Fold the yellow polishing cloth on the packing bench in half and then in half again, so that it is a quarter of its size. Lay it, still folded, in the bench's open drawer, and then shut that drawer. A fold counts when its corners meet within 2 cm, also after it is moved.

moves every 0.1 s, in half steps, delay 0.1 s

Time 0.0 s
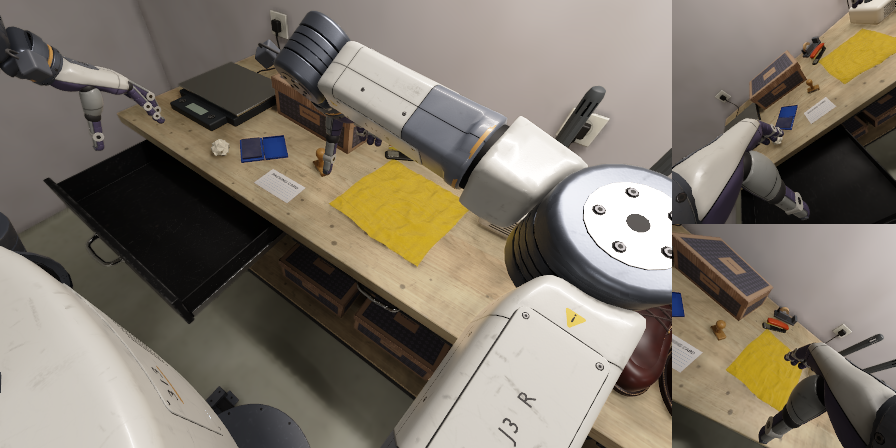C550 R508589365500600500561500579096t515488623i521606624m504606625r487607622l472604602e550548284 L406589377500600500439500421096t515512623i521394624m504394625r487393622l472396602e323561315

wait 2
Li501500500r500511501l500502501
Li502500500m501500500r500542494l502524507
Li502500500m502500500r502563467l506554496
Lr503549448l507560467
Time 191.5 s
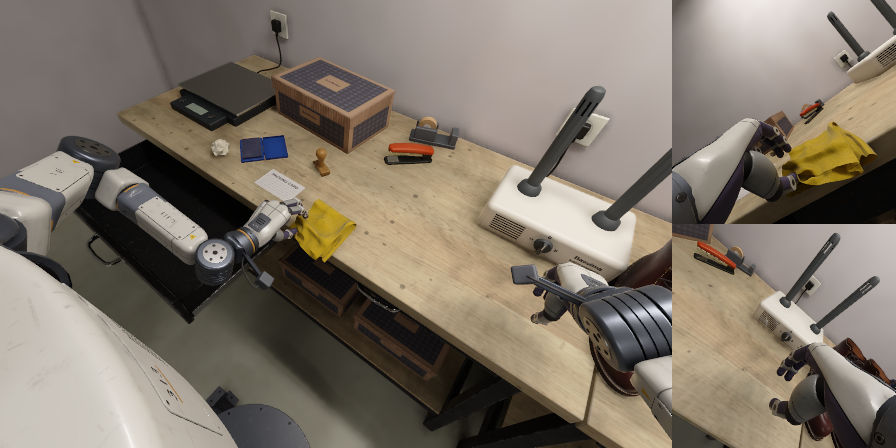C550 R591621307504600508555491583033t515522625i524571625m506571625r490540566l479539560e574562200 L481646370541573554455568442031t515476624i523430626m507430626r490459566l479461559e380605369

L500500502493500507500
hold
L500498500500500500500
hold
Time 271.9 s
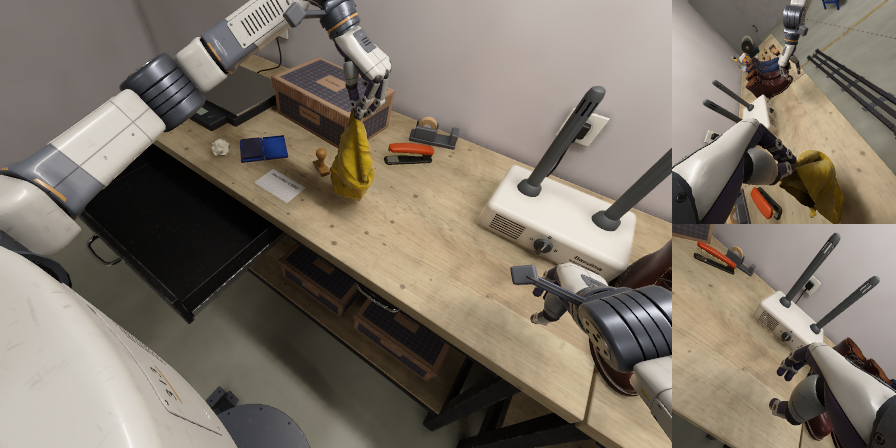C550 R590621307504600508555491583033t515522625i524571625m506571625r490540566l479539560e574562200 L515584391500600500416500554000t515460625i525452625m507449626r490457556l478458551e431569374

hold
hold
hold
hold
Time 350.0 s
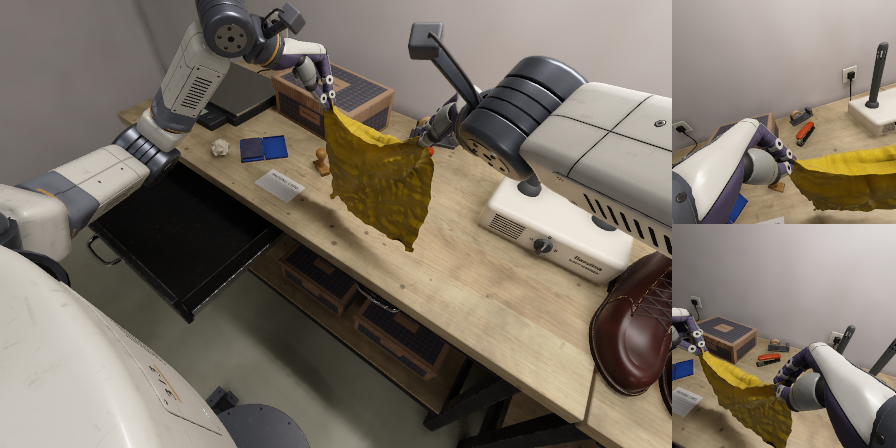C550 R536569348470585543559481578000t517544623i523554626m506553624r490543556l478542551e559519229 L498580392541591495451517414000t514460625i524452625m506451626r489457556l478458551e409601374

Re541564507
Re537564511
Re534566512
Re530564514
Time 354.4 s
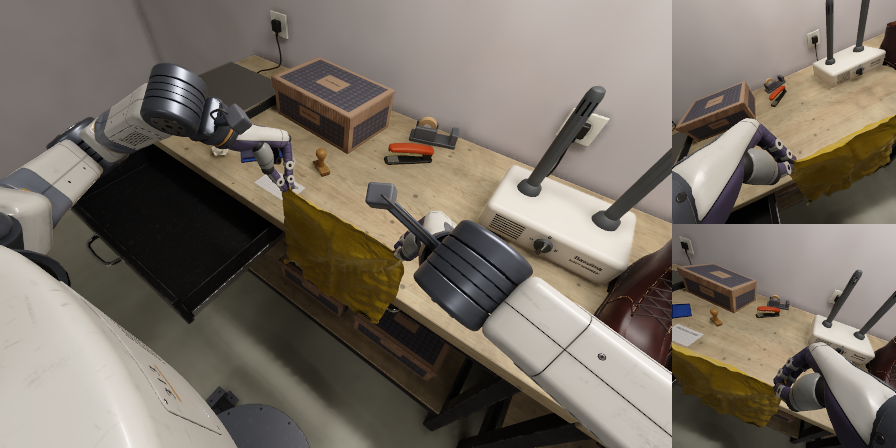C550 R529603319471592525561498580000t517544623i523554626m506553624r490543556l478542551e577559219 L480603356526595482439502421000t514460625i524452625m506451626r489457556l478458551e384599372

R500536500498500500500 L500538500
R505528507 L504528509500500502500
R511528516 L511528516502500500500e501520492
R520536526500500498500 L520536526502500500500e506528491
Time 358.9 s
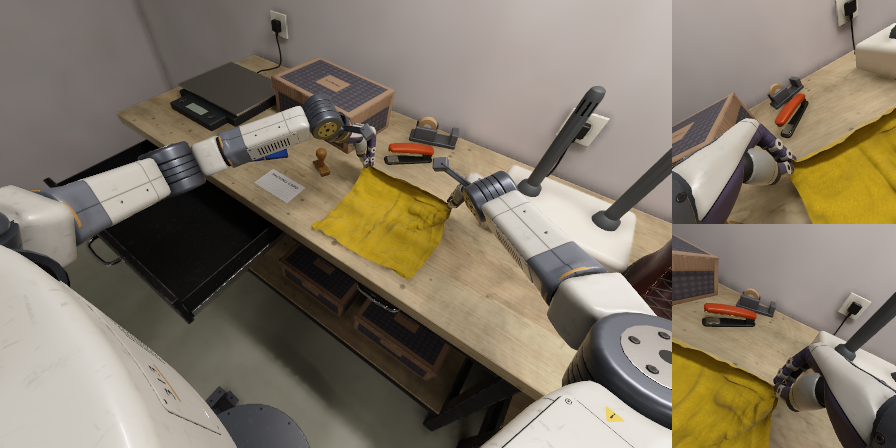C550 R575636379486595527560486579000t517544623i523554626m506553624r490543556l478542551e568573265 L526636416524597498440514421000t514460625i524452625m506451626r489457556l478458551e422607369

R477476467505500493500 L475476467505502495500
R470474462505500493500e517482460 L471472460507500495500
R469476458505500495500 L467472456507500493500
R467482456505500495500 L466478453507500493500
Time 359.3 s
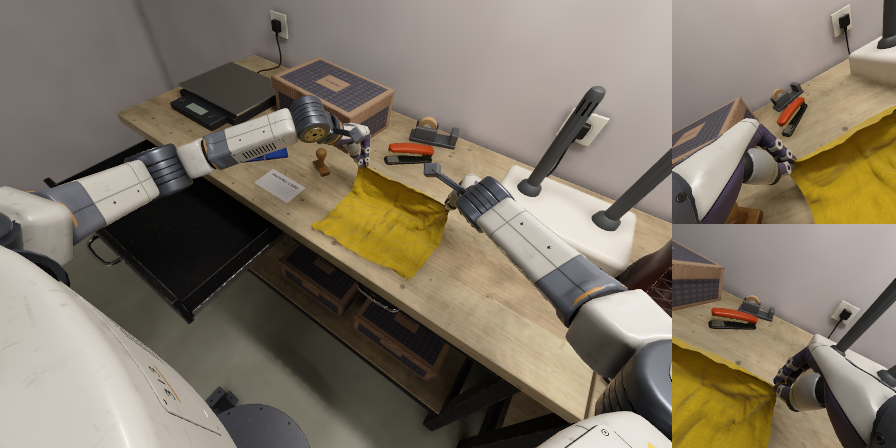C550 R570631372491594531559480578000t517544623i523554626m506553624r490543556l478542551e571571259 L521630409528596503440520422000t514460625i524452625m506451626r489457556l478458551e415609370

R468490454507500493500 L464488453507500495500
R466500453507500493500 L464498451507500495500
R468510454505500493500e513514462 L464508451507500495500
R468518454505500493500e508516467 L466518453507500495500e473510491
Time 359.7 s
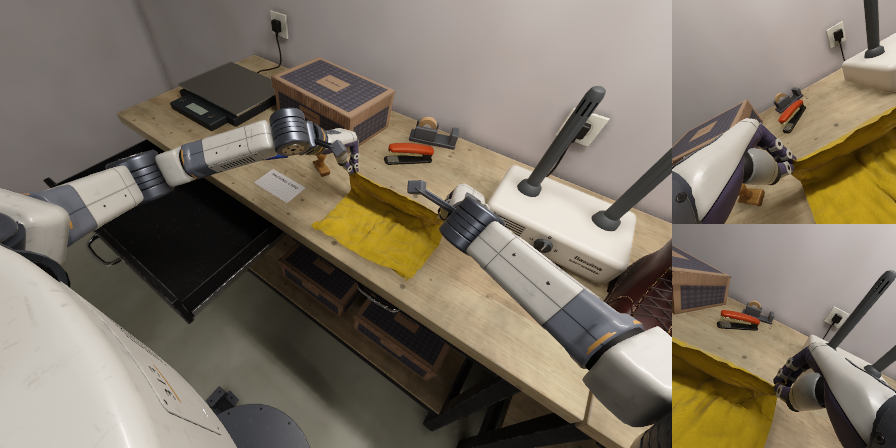C550 R563629362495593536558473577000t517544623i523554626m506553624r490543556l478542551e575572249 L513628399532594508441527423000t514460625i524452625m506451626r489457556l478458551e404612369

R469526456505500493500e505524470 L467526456507502493500
R471532458507500495500e505530472 L469534458507502493500
R473532461507500495500 L471536458505500495500
R474532463505500493500 L473532461505500495500
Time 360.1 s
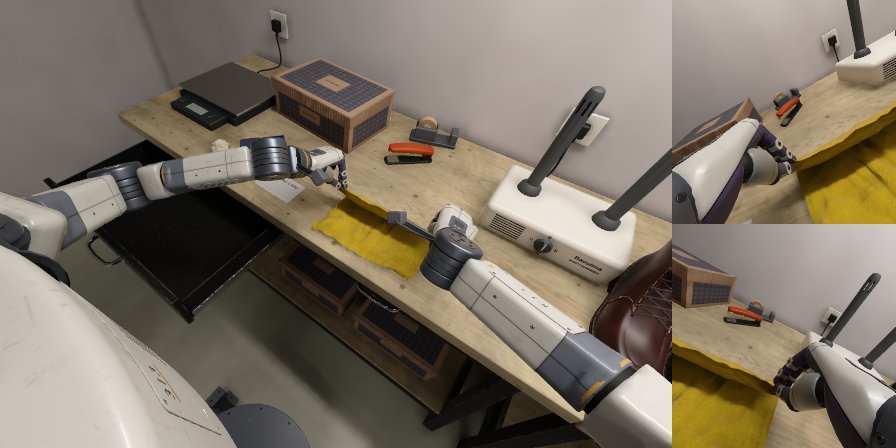C550 R557634353500591541557467575000t517544623i523554626m506553624r490543556l478542551e577577243 L507634390537592513443533425000t514460625i524452625m506451626r489457556l478458551e394616366

R479526470505502495500 L477526467505500495500
R484518477503500496500 L484520477505500497500
R492510488502500498500 L490512488
hold
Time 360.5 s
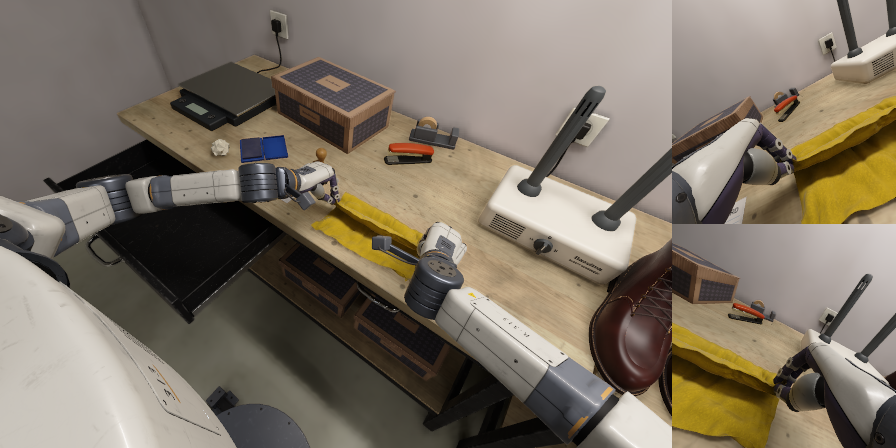C550 R553639348503590544556462574000t517544623i523554626m506553624r490543556l478542551e577582238 L503639384539590516444538426000t514460625i524452625m506451626r489457556l478458551e388621362

hold
hold
hold
R495506493503500496500 L495506493504500499500
R488514486506502491500 L488514486509500496500
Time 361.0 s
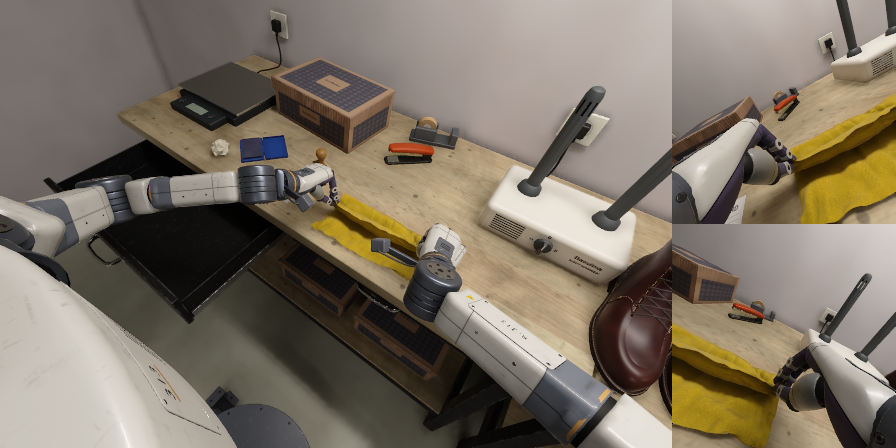C550 R553639348503590544556462573000t517544623i523554626m506553624r490543556l478542551e577583238 L502639384539591516444537426000t514460625i524452625m506451626r489457556l478458551e387621362

R482518478508502489500 L483520479513498494500
R480520476508502487500e497524495 L482522474516498493500
R480522476508502487500e497526493 L480524474516498493500
R480522478510502488500e494528499 L480522474514498492500
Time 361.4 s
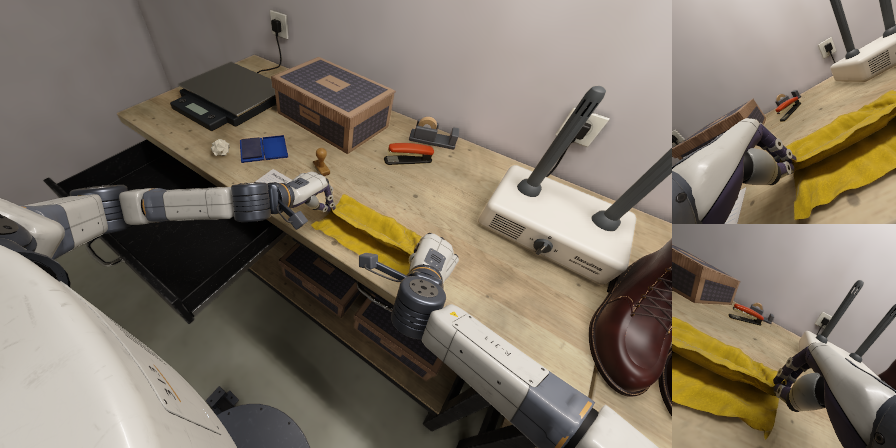C550 R550642344510587548554455571000t517544623i523554626m506553624r490543556l478542551e576588237 L500643380542587524446546429000t514460625i524452625m506451626r489457556l478458551e383625358

R483518481510502490500 L483520479513500494500
R485516483508502489500 L487516483511500496500
R488512486505500493500 L488514488509498496500
R492510490503500494500 L492510490507498497500
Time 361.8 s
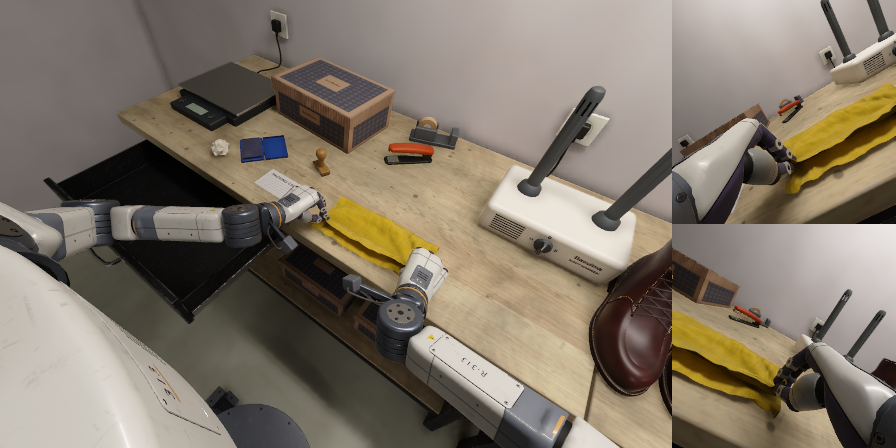C550 R546646340518582554551446567000t517544623i523554626m506553624r490543556l478542551e575593236 L496647376546583532449554434000t514460625i524452625m506451626r489457556l478458551e378629352

R494508491503502494500 L492508490505500497500
R491508492505502495500 L494508491505500497500
R495506495 L495506495
hold
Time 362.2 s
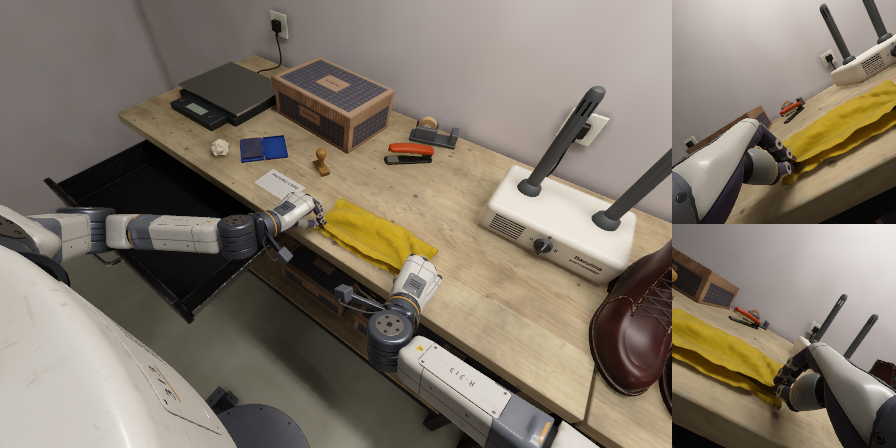C550 R545648338521580556549442565000t517544623i523554626m506553624r490543556l478542551e574596236 L495648374548580536450558436000t514460625i524452625m506451626r489457556l478458551e376631349

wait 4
L500500502
hold
hold
hold
R498500498t499505498i500497498m500498499r500500501 L498500500t502488496i498504499m500503498r500500501
Rt499495500i500505499m501506500r500499502l500499501 Lt501500498i500493501m500493499r501502503l501502502
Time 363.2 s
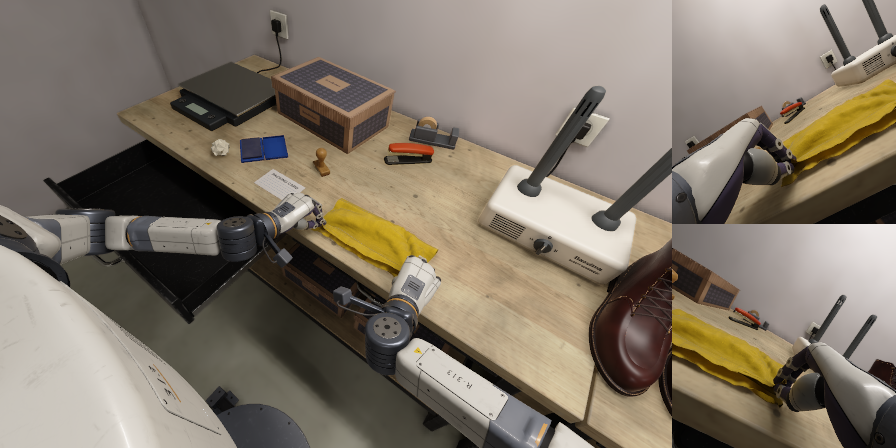C550 R544648338521580557549441564000t517544623i523554626m506553624r490543556l478542551e574597236 L494649374548580536451559436000t514460625i524452625m506451626r489457556l478458551e376631349

R500498498t498483501i500513500m501515501r500498505l500499505 L498498500t501513499i500482501m500481500r500502505l500501504
R500496500t498480502i500515501m500517501r500498508l501498505 L498496500t501518500i500481501m500484500r500502508l500501505
R500494498t499485501r500499507 L498494498t500516500i500483499m500486500l500501504
R499494494i500505500l500500502 L494494497t500508500i500491499r500500504l501500502
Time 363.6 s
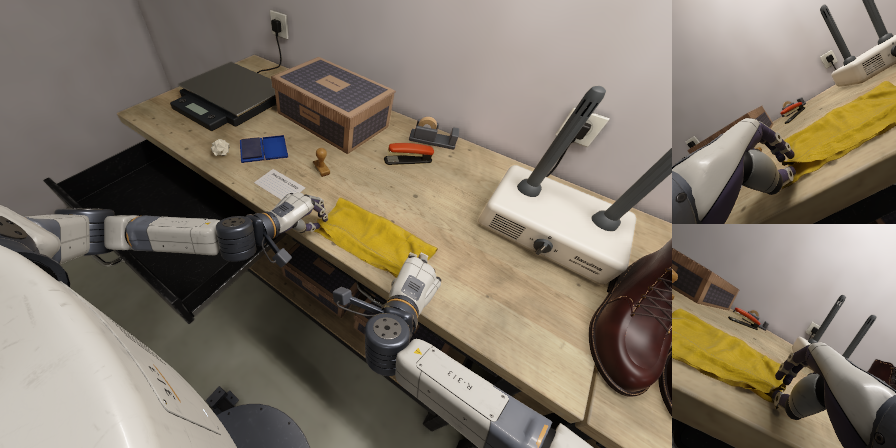C550 R544648338522580556549441564021t515530624i524566625m507566625r490540561l478540555e574597236 L494648374548580536451559436018t515470624i524438626m506436625r490460562l478460555e376631349

R500496488m500501500r500500502l500500502 L489496496t500505500r500500502l501500502
R499496482 L483498495t500504500
R498496475498500502500l500500502 L477496492500500502500l500500502
R495494471493500503500 L472494489497500506500e478480508
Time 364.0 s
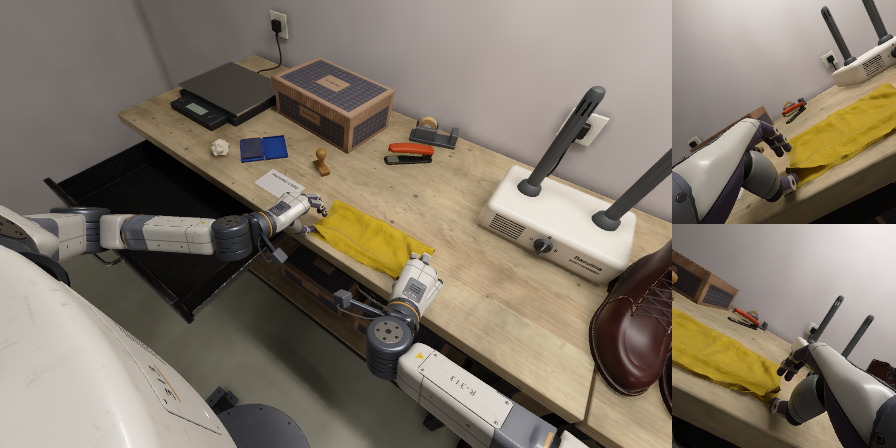C550 R544647335522580557549441564033t515523624i524571625m506571625r490540566l478540558e575596234 L492647373548580536451559436033t515477624i524429626m506429625r490460566l479460558e373630349

R493490468487502504500l501500501e506478489 L472490487492498509500t500500501
R491482470482502507500 L474482485488498512500t500499500l501501501
R492474476480504509500l501499501 L480472484485498516500t500498500
R491466484480504509500 L484466487485496518500
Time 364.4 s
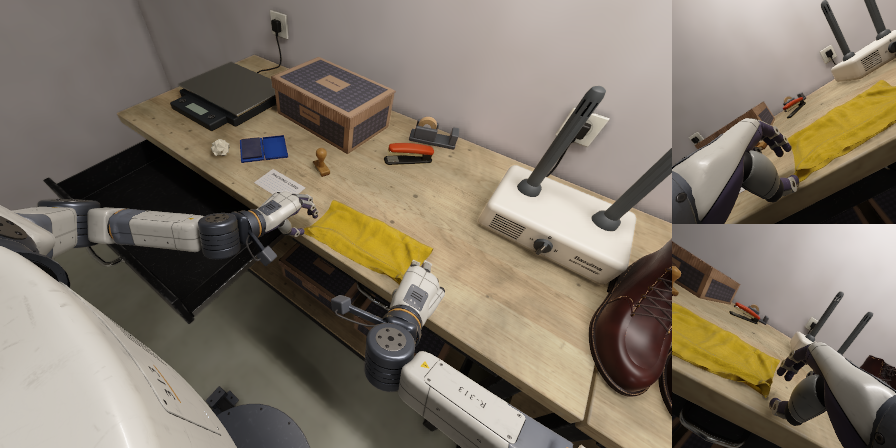C550 R543645329519585550551448568033t515523624i524571625m506571625r490540566l479540559e576592230 L486645370543584533448553433035t515479625i524429625m506429625r490460566l478461560e370626351

R494466491480504509500 L492466490487496518500
R496470497482502507500 L497472495489498514500
R498484500489500504500 L500484498492500509500
hold
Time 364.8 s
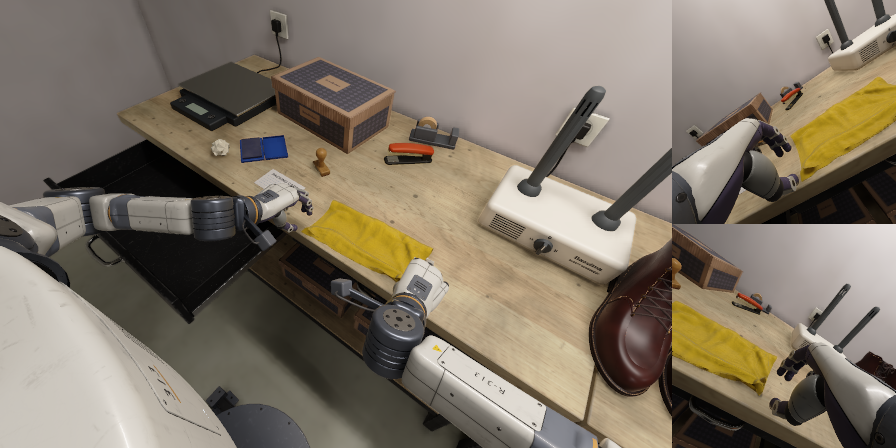C550 R541638326515592537556461573033t515523624i524571625m506571625r490540566l479539560e577586231 L483639368532591525444539427033t515477624i524429625m506429625r490460566l479461560e374623356

hold
L500498500
hold
R499500508496498501500t500493500i500507500m500507500 L506500503500504502500t500507500i500493500m500493500
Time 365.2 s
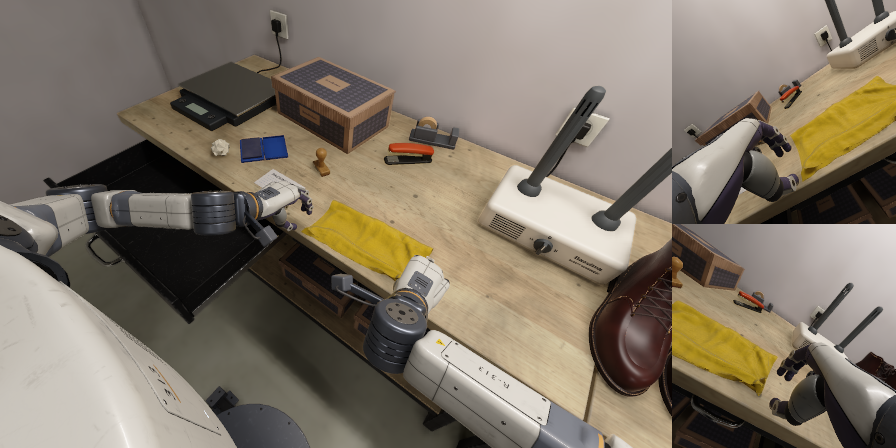C550 R541638326514592536556463574033t515523624i524571625m506571625r490540566l479539560e577585231 L483638367531592523444537426033t515477624i524429625m506429625r490460566l479461560e375622356

R496500522489492502500 L517502505496508509500
R491500537483486505500i500505500m500505500e500472535 L529506509491514517500
R489502551477480506500 L539508511488520522500
R486502556472478507500 L544508514485522526500
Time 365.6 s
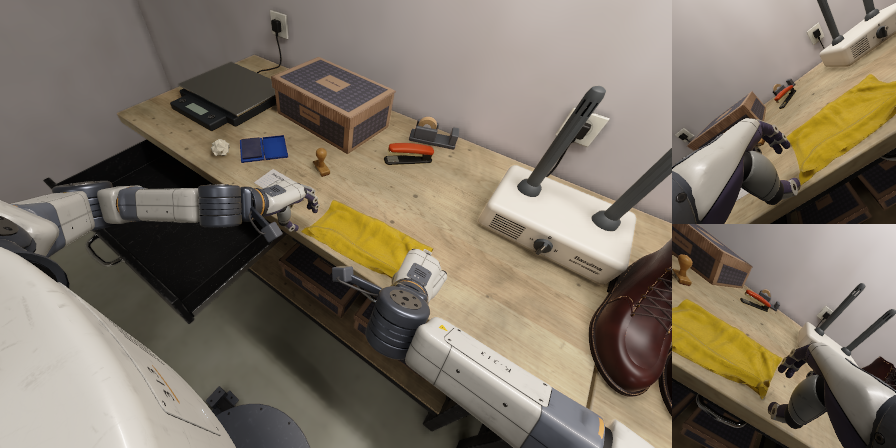C550 R540638329511595530553469579046t515517624i524578626m506578625r490540566l479539560e577582235 L486639368526595519437531429046t515484624i524422626m506422625r490460566l479461560e379621359

R483502558472478507500 L544508514485522526500
R483502558472476507500 L545508512485524526500
R483502558472476507500 L545508512485524526500
R483504558477482506500e478472567 L539514511488520520500e538488515
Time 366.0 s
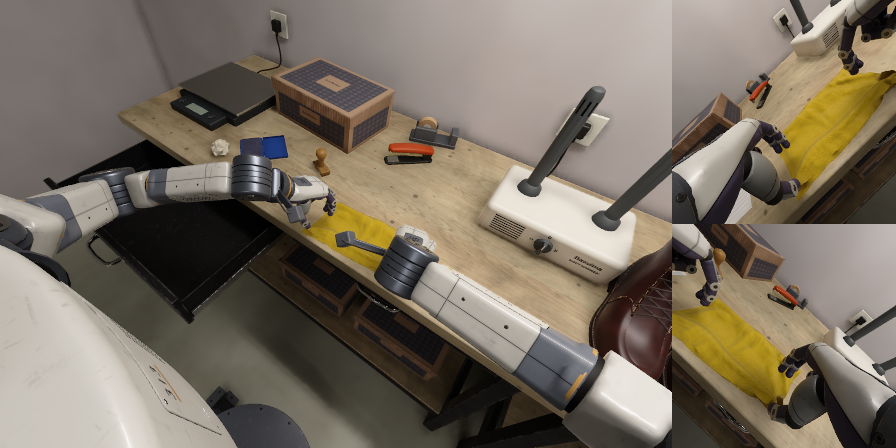C550 R537639341503599511539489591047t515516624i524578626m506578625r490540566l479539560e575576248 L495641370509599506422511438047t515484624i524422626m506422625r490460566l479461560e392618365

R483510558485488503500e476486565 L527528511494512513500e531492508
R483520548e479502551 L508536510
R488536530 L492536509
R495540515500500500500 L482528507500500500500
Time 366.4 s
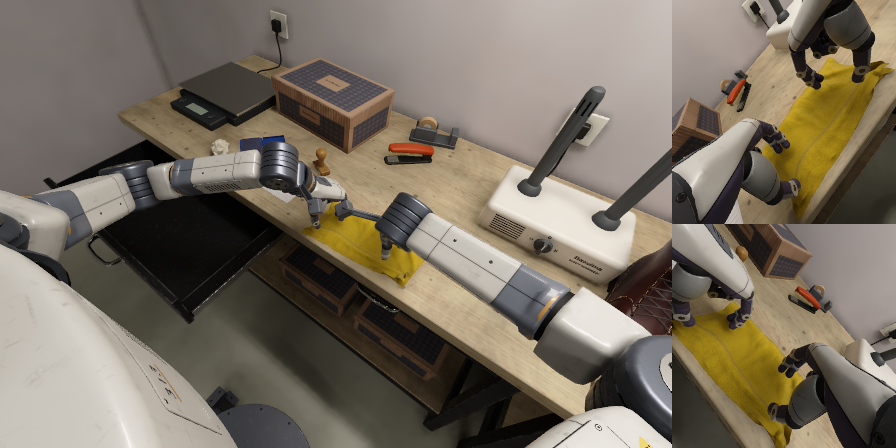C550 R533641352499600499530501595047t515516624i524578626m506578625r490540566l479539560e570572261 L500646372498600499416498446047t515484624i524422626m506422625r490460566l479461560e399616367

R501532504 L483518505
R504524499 L487510504
R505520497 L487506504
R503514496 L489506502
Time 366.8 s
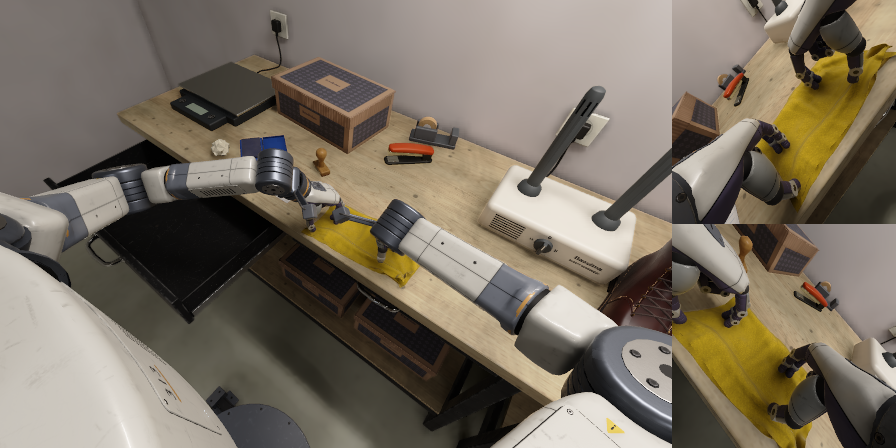C550 R533648354499600499530502595047t515516624i524578626m506578625r490540566l479539560e569577263 L497650374499600499416498446047t515484624i524422626m506422625r490460566l479461560e395617366

hold
hold
Li499502500
hold
R502500498 Lm500501500
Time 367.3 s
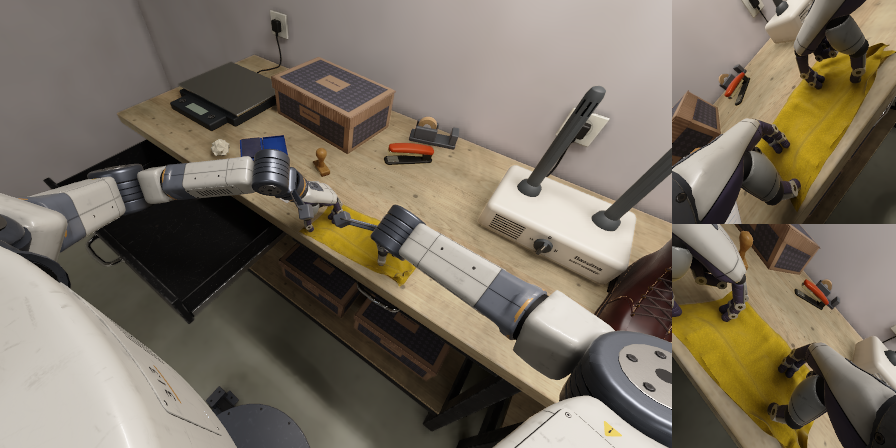C550 R533650354499600499530501595047t515516624i524578626m506578625r490540566l479539560e569578263 L496650374499600500416499446048t515484624i524422625m506422625r490460566l479461560e394617366

R510502492502500498500
R517502485504500499500
R522502478504500499500
R525502474504500499500
